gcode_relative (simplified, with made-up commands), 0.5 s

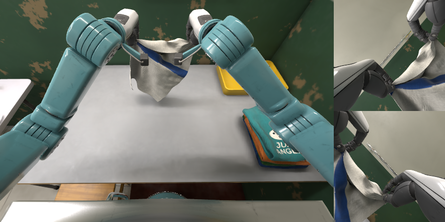R 577 -82 335, 56 0 -83, 82 11 56, 0, tips 16 43 123, 26 53 125, 4 55 125. L 577 100 335, 56 1 -83, -82 17 -55, 0, tips 14 -41 123, 17 -55 125, 4 -53 124. Base. Head 0 56. Camera 131 0 593, 56 0 -83, 0 -100 0

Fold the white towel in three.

T1 G91 G1 X34.4 Y-0.4 Z32.8 A-0.7 B-3.9 C0.4 S0.0
T2 G91 G1 X34.7 Y0.2 Z31.7 A-0.6 B-4.6 C0.2 S0.0
